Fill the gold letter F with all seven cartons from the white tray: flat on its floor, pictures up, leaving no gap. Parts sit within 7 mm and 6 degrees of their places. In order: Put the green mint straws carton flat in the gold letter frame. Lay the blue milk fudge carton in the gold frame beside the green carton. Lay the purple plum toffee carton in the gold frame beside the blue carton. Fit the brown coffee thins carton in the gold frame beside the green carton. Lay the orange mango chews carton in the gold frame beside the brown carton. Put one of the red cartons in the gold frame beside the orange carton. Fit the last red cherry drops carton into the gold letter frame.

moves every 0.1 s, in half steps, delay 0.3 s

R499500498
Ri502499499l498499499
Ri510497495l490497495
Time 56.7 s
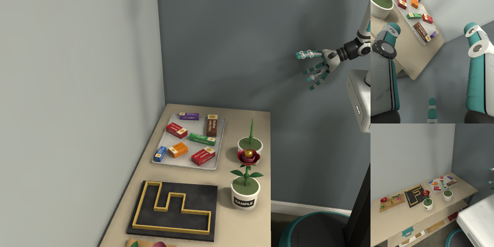C535 R631670598412547509510500600158t500410647i585472647m553573647r447573647l415472647e681544562

Ri519494489l481494489
Ri518494489l482494489
R500498500i516495489l484495489
Ri512496491l488496491
hold
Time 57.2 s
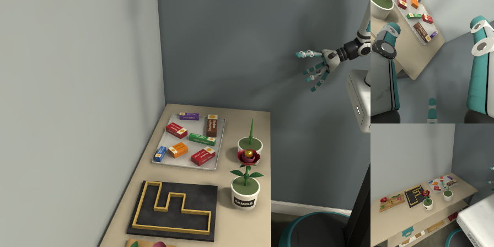C535 R631670598412547509510500600158t500410647i598468640m553573647r447573647l402468640e681544563

hold
hold
B504502500
B514505500
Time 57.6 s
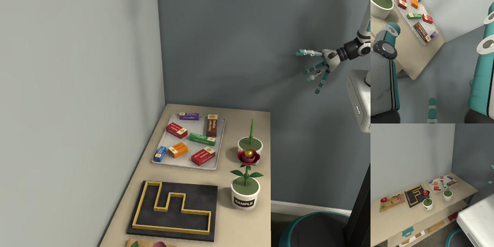C535 R631670599412547509510500600158t500410647i612463630m553573647r447573647l388463630e681544563

B527510500
B537515500
B543517500
B545517500
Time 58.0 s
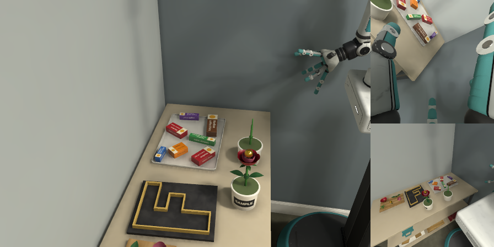C535 R628670598412547509510500600158t500410647i613463629m553573647r447573647l387463629e679544562

B541516500
B533513499
B521508499
hold
